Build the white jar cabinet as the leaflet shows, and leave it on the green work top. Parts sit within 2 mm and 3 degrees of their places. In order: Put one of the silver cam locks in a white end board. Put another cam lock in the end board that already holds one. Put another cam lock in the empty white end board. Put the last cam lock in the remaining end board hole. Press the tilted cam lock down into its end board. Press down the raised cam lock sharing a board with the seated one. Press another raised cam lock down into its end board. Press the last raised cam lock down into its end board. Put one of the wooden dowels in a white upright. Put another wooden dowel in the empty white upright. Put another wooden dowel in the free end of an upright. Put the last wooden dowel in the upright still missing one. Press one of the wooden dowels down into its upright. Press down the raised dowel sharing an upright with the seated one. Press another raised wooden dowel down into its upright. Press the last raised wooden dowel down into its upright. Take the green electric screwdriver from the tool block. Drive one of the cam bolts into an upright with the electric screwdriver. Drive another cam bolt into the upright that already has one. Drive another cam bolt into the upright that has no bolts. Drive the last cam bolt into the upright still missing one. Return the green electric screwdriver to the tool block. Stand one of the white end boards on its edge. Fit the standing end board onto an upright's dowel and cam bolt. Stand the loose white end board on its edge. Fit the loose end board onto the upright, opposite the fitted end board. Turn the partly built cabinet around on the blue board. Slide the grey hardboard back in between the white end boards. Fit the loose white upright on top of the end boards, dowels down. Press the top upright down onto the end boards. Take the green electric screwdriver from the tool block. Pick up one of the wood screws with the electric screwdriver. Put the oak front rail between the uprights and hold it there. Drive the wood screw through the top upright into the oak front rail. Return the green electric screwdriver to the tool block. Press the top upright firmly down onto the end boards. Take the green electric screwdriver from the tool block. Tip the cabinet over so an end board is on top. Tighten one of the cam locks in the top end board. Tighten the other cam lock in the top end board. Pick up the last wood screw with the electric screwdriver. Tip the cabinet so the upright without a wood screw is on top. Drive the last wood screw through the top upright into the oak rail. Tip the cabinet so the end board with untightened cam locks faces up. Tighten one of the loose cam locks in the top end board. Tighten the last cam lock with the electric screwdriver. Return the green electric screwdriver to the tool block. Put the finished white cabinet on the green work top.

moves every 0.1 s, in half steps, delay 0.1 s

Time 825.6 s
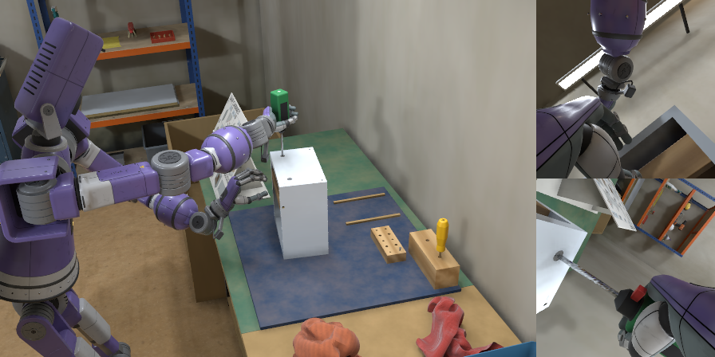C529 R510689685588509547452506588000t515545620i520559621m504548623r488558621e430680588 L484731654597500524500600500036t515479624i521428625m504428625r488427622e375739680

R502522501r500496499
R502514501
R502506501
R500496503r500503501
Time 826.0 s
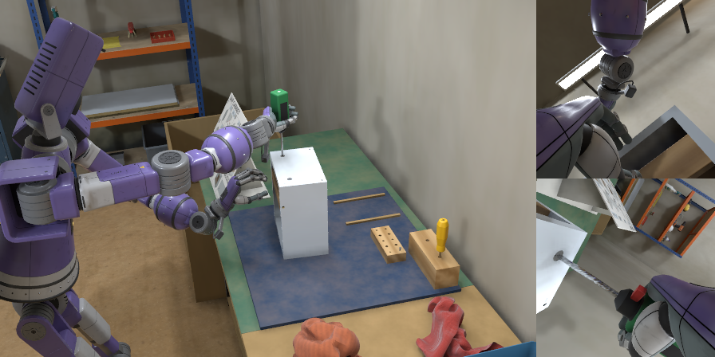C529 R510689685587509548452506587000t515545620i520559621m504548623r488556620e430680587 L484731654597500524500600500036t515479624i521428625m504428625r488427622e375739680

R499490502r500507502
R499482502
R498480499r500497499
R498486499r500493498
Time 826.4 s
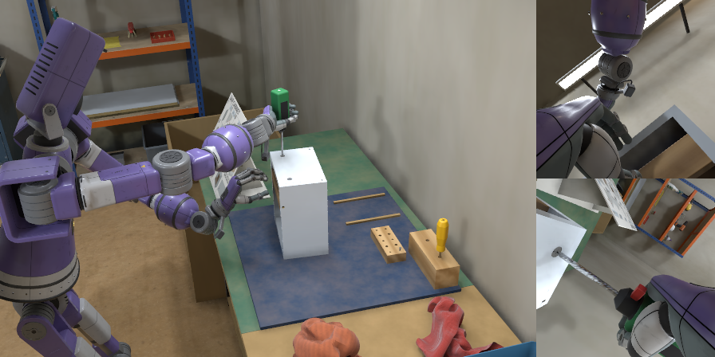C529 R511688685588507547452507588000t517545620i520559621m504547622r488561621e431678587 L484731654597500524500600500036t515479624i521428625m504428625r488427622e375740681

hold
Rr500503501
Rr499509503
R499498502
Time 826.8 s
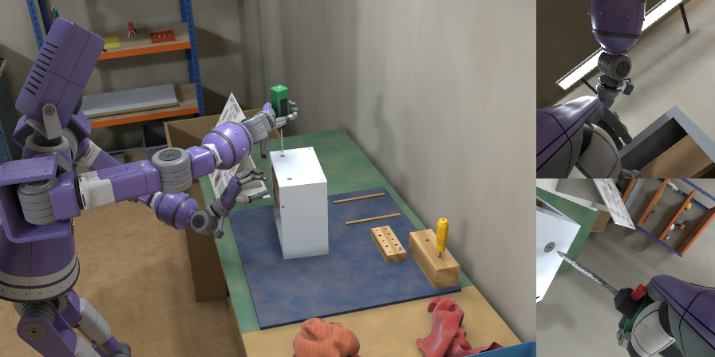C529 R511686685588507547453507588000t517545620i520559621m504547622r488555620e431677586 L484730654597500524500600500036t515479624i521428625m504428625r488427622e375739681

R499484502r500499500
R500470500t504536476r501493497
R501474498
Rr501500500
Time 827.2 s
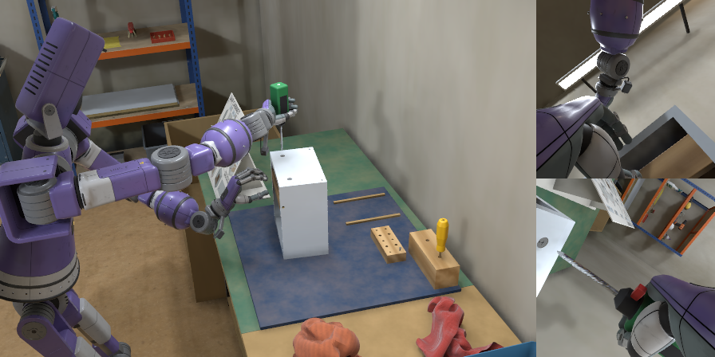C529 R511683685588507547453507588000t517545620i520559621m504547622r487559621e431675587 L484731654597500524500600500036t515479624i521428625m504428625r488427622e375739681

hold
hold
hold
R498500499 L498500499
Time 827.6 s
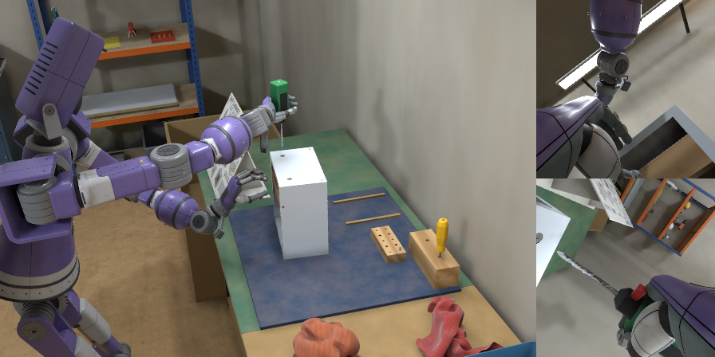C529 R511681685588507547453507588000t517545620i520559621m504547622r488559621e431674587 L484731654597500524500600500036t515479624i521428625m504428625r488427622e375739681

R496500499 L496502499 B502500500
R494500498 L494502498 B503500500
R494502498 L494502498 B504501500
R490502497 L490500497 B505501500
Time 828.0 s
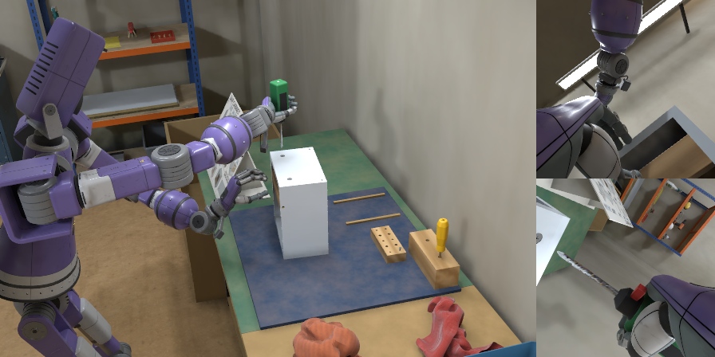C529 R511681685588507547453507588000t517545620i520559621m504547622r488559621e432674586 L484731654597500524500600500036t515479624i521428625m504428625r488427622e375740681

R487498497 L487500497 B506501500
R485500496 L485500496 B508501500
R485500493 L484502494 B509501500
R484500494 L482502493 B510501500
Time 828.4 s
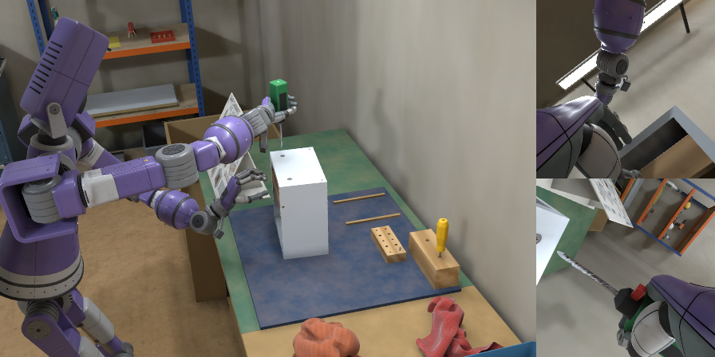C529 R510681685588507547453507588000t517545620i520559621m504547622r488559621e435672583 L484731654597500524500600500036t515479624i521428625m504428625r488427622e375740682

R481500495 L481502495 B510501500
R478500492 L480500493 B511501499
R476498491 L475500492 B512501499
R476500491 L476500491 B513501500
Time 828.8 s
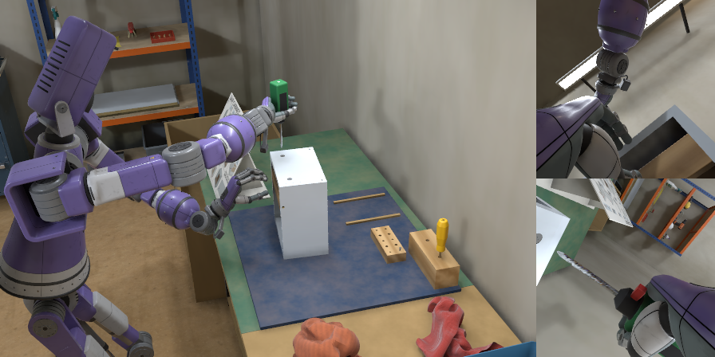C529 R510681685588507547453507588000t517545620i520559621m504547622r488559621e441669579 L484731654597500524500600500036t515479624i521428625m504428625r488427622e377741685

R472500493 L474500491 B514502500
R474500491 L474500491 B514502500
R471498491 L471500491 B515502500
R471500491t503536476r499500500 L471500491 B516502500
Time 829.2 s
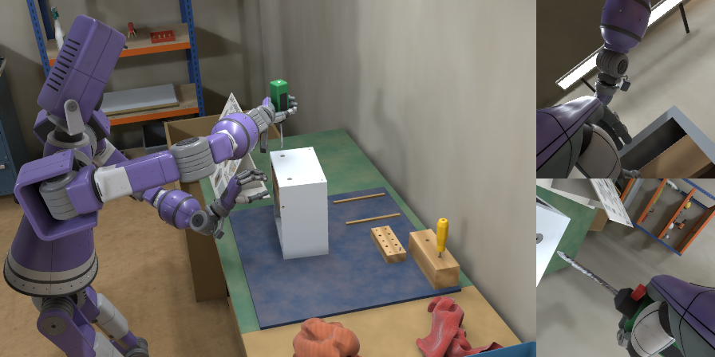C529 R511681685588507547453507588000t517545620i520559621m504547622r488559621e447665576 L484731654597500524500600500036t515479624i521428625m504428625r488427622e378743688

R469500490 L471500488 B516502499
R472500490 L469500490 B516502499
R468498489r500502501 L468502489e484502507 B517502500
R465498489 L465500489 B518502500
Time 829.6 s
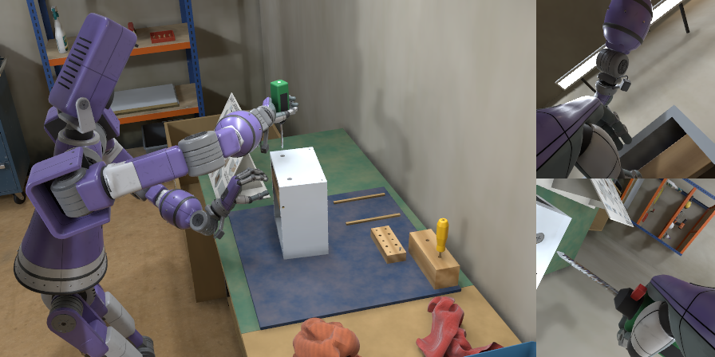C529 R511682685588507546453506588000t516545620i520559621m504547622r487559621e453660574 L484731654597500524500600500036t515479624i521428625m504428625r488427622e380744691

R469500490e498488480 L469500490 B517502500
R468500489499498502500e500490482 L468500489 B517502500
R465498489e497484482 L466500488 B518502500
R468498489e496480486 L465502489 B518502499
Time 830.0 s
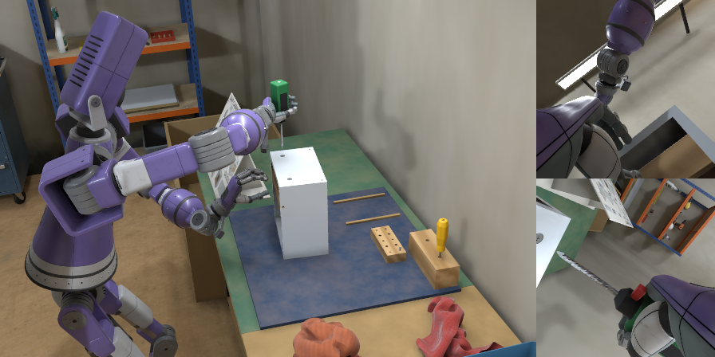C529 R511682685588507547453507588000t516545620i520559621m504547622r488561622e459657572 L484731654597500524500600500036t515479624i521428625m504428625r488427622e383744694

R466498490e495480488 L468500489 B518502499
R469500490e495482488 L469502490 B517502500
R465498489e495482491 L468498489 B517502500
R469502490e495482491 L468500489 B516502500
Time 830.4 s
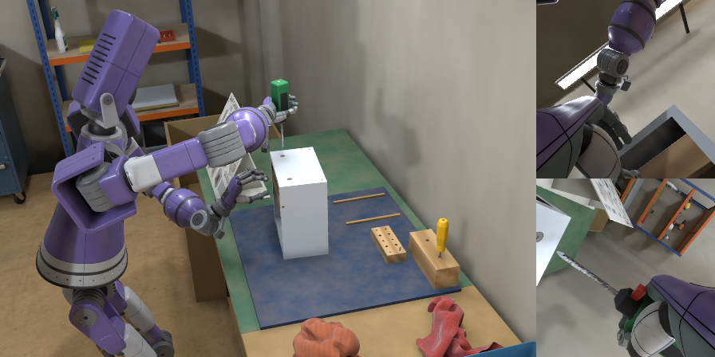C529 R511681685588507547452507588000t516545620i520559621m504547622r488561622e466654571 L484731654597500524500600500036t515479624i521428625m504428625r488427622e386745697

R469500490 L469500490 B516502500
R469498490 L469498490 B516502500
R472498490 L472500490 B516502499
R474500491 L474500491 B515502499
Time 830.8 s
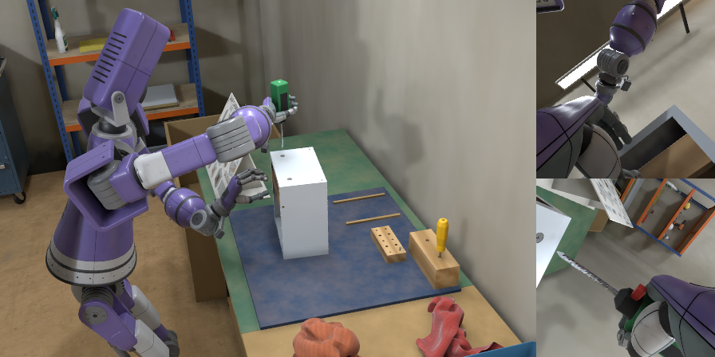C529 R511682685588507547452507588000t516545620i520559621m504547622r488561622e471651571 L484731654597500524500600500036t515479624i521428625m504428625r488427622e389746700

R474498491 L474500491 B514501500
R475498492 L475500492 B513501500
R476498491t502536476i500494498 L476500491 B512501500
R478498492 L478500492 B511502500
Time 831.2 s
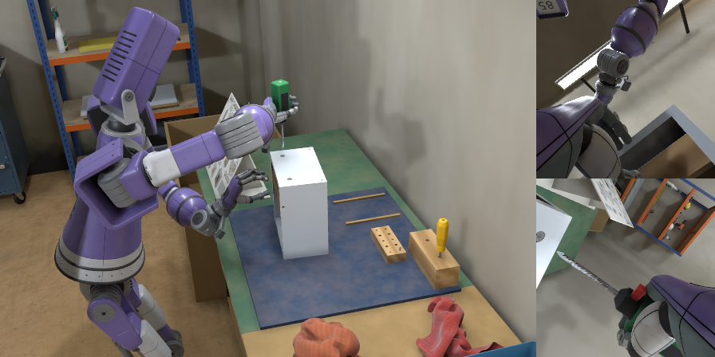C529 R511682685588507547453507588000t516545620i520559621m504547622r488561622e476649571 L485731654597500523500600500036t515479624i521428625m504428625r488427622e391746702

R481500495 L481500495 B510502500
R483498496 L483500496 B510501500
R484500494 L484500494 B508501500
R487498494 L487500494 B507501500
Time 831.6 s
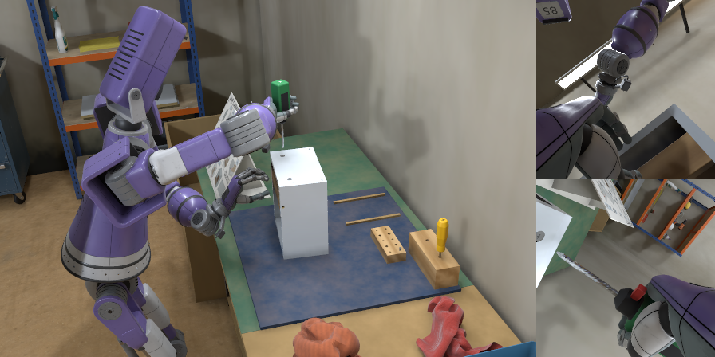C529 R512682685588507547453507588000t516546620i520558620m504547622r488561622e480648572 L485731654597500523500600500036t515479624i521428625m504428625r488427622e393746703

R488498495 L488500495 B506501499
R488498498 L488498498 B505500499
R491498498e496490502 L491498498 B504500500
R494498498e496492505 B503500500
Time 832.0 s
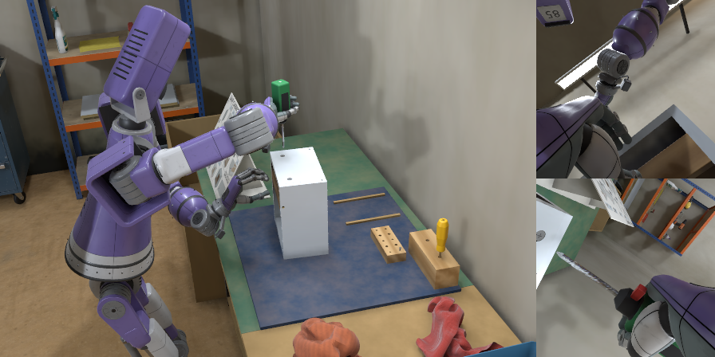C529 R512682685588507547453507588000t516546620i520558620m504547622r488561622e482647572 L485731654597500523500600500036t515479624i521428625m504428625r488427622e394747704

Re499498502 L498500499
R497500500
L498502499
hold
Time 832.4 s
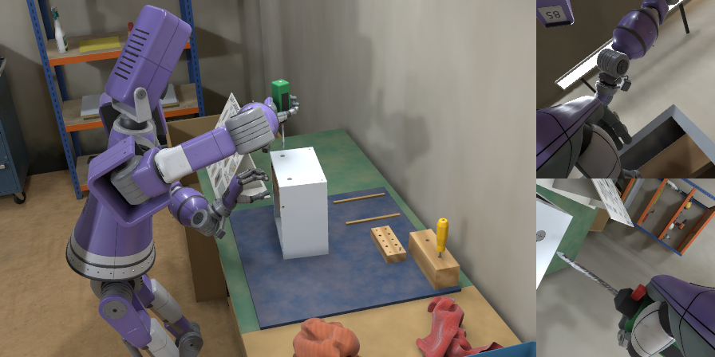C529 R512682685588507547453507588000t516546620i520558620m504547622r488561622e483646572 L485731654597500523500600500036t515479624i521428625m504428625r488427622e395747704

hold
hold
R515498479500504500500 L499500494510500500500t500505500i500495500m500495500r500495500
R531496456500510500500 L499500489522500502500m500494500
R550494433499516502500 L498500483533500504500
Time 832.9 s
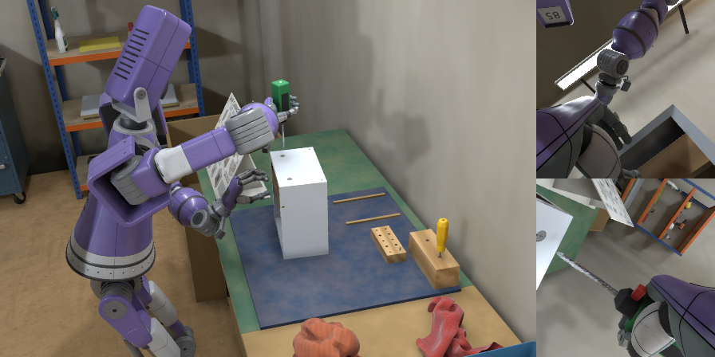C529 R512682684589507546454507588000t516546620i520558620m504547622r488561622e483646571 L485731654597500523500600502037t515480624i521427625m504427625r488427622e395747704

R559492419499520502500e489492441 L498500477543500504500
R563492414500520500500e486492439 L499502476547500505500
R563492414500520500500e485496443 L499500476547500505500
R567490412500520500500e483498445 L499500476547500505500
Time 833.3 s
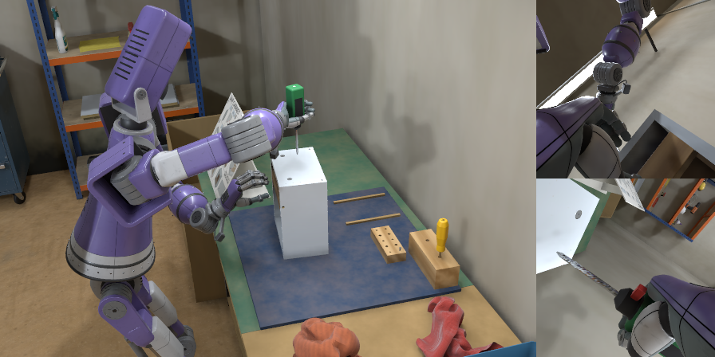C529 R524680667594507535465507593000t516546620i520558620m504547622r488561622e481646559 L485731649597496523497595530046t515484624i521423625m504422625r488423622e395745708

R565492411499522502500e482498449 L498504475547500505500
R564492413499522502500e481496454 L499506476547500505500
R565492414500522500500t502536476i500495499r500499499e483500458 L501510477550500505500
R567502418500520500500e488508464 L503522477547500505500
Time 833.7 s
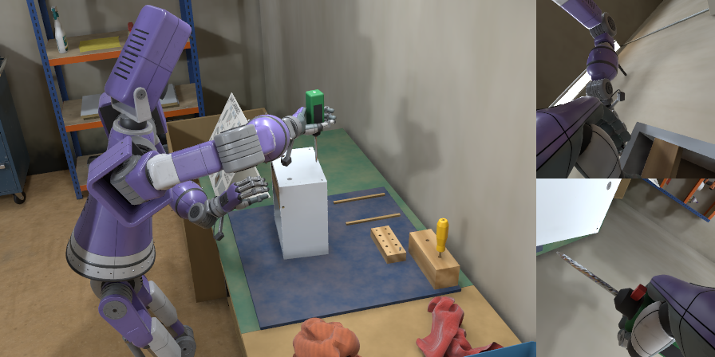C529 R538679648598507520480507598000t516546620i520558620m504547622r488561622e477646548 L484731644597492521493579561046t515484624i521423625m504422625r488423622e394742712

R572510425500522500500e495512478 L508530478547500505500
R575526440500524500500r500497499e508522499 L509534479547500505500
R581548455499524502500e520532517 L509540479549500507500
R583566472499524502500e530542533 L511544478549500507500
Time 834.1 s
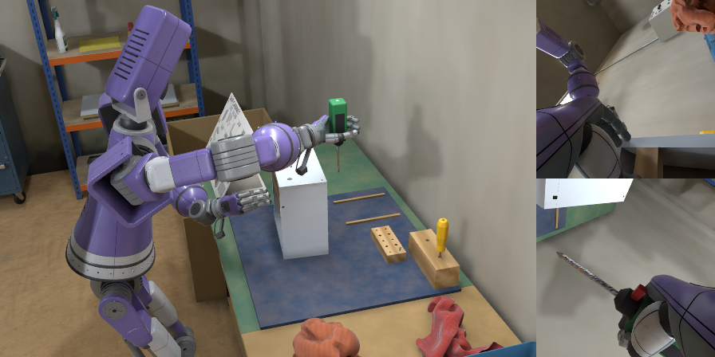C529 R553681632600506504495507600000t516546620i520559621m504547622r488560621e476649543 L486737639598488518490553585046t515484624i521423625m504422625r488423622e394741713

R581570481500524500500r500502501e534548544 L511544478547500505500
R578574487500524500500r500504502e533552551 L509542479546500504500
R578570487500522500500e530554555 L509536479543500504500
R577574488502522501500e526558560 L508530484536498504500
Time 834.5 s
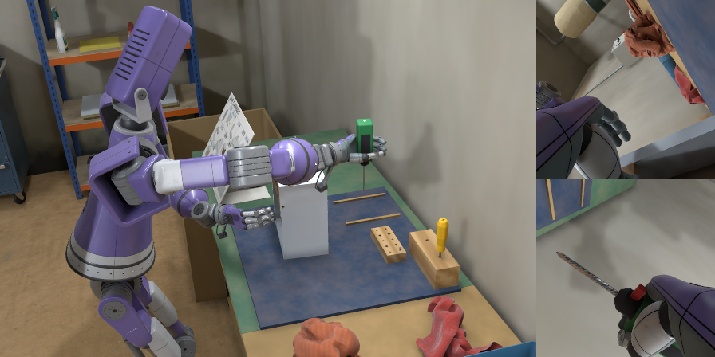C529 R571696626599506487513508599000t516546620i520559621m504547622r488560622e483659551 L488746634598486514488520597046t515484624i521423625m504422625r488423622e393743710

R575578487502522501500e523564566 L505522488526498503500
R569582489502520501500e518570566 L501512496513500503500
R559588491500516500500e512578564
R543600494499512502500e505586561 L500500500
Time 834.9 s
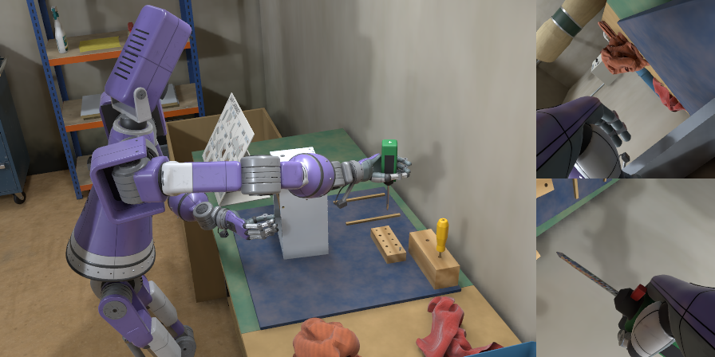C529 R585710623596506473526507596000t516546620i520559621m504547622r488561622e488673564 L489751632598486513487501599046t515484624i521423625m504422625r488423622e392745707

R529604496e497588557
R518592497502504501500e491580552
R510580500e486572548
R505562504e485560537
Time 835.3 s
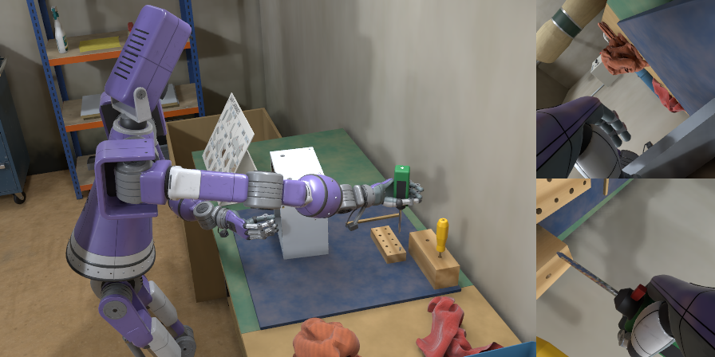C529 R594732620594506466534508594000t516546620i520559621m504547622r488561622e487690576 L489751632598486512488500599046t515484624i521423625m504422625r488423622e392745707

R502536504e488542524
R500522500e493524512
Re499508504
hold
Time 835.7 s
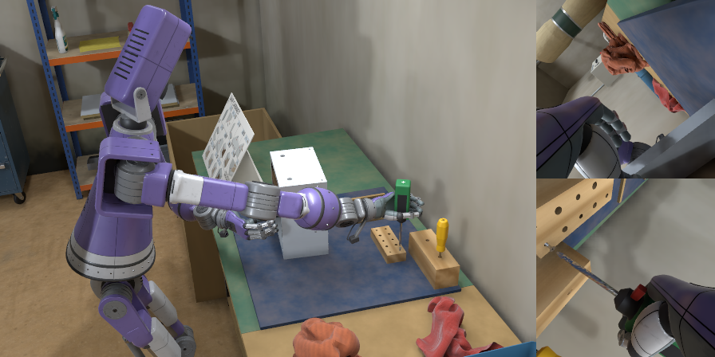C529 R595742621594506465534508594000t516546620i520559621m504547622r488561622e485700582 L489751632598486512488500599046t515484624i521423625m504422625r488423622e392745707

R499500502
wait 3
R499498502
hold
hold
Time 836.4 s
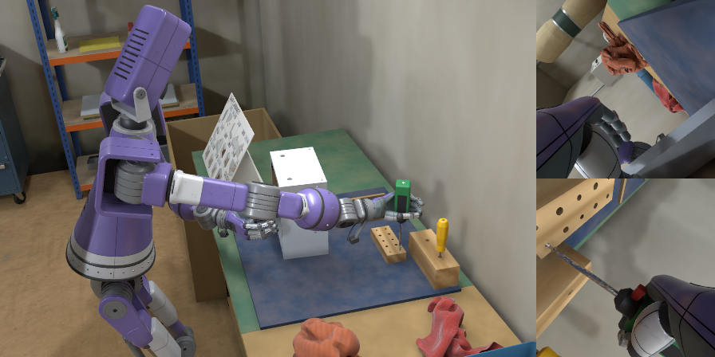C529 R595742621594506465534508594000t516546620i520559621m504547622r488561622e485700582 L489751632598486512488500599046t515484624i521423625m504422625r488423622e392745707

Rr500499499
hold
R503500500500500503500
R510502500501500506500r500497499
R512504502502500507500
hold
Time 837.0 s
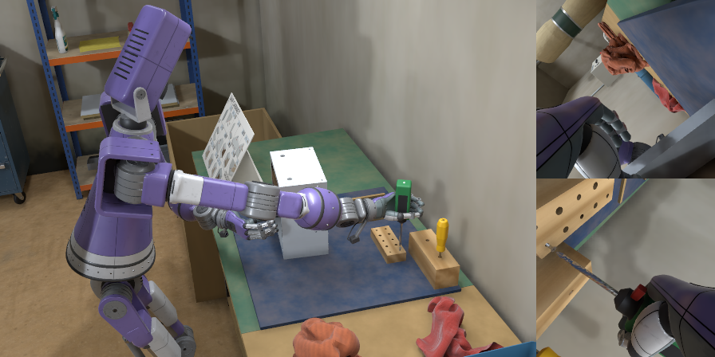C529 R596742621593508465534508594000t516546620i520559621m504547622r488560621e484700583 L489751632598486512488500599046t515484624i521423625m504422625r488423622e392745707

Rr500502501
Rr499504501
hold
Rr499500500
Rr501495498
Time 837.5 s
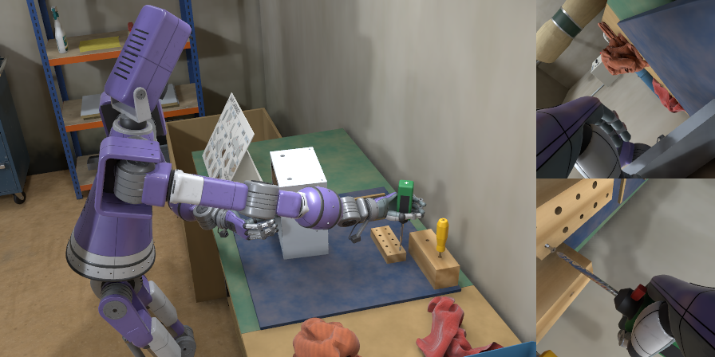C529 R596743621593510465534508594000t516546620i520559621m504547622r487562622e484701585 L489751632598486512488500599046t515484624i521423625m504422625r488423622e392745707

R500500497
R500502497r501499500
R498506499500500503500
R497510500i500494498r499504502
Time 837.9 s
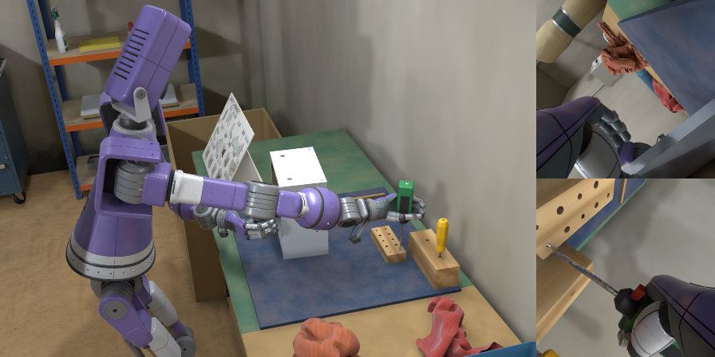C529 R596743621593510465534508594000t516546620i520559621m504547622r488558621e484701585 L489751632598486512488500599046t515484624i521423625m504422625r488423622e392745707

R498510499
R500512500
hold
hold
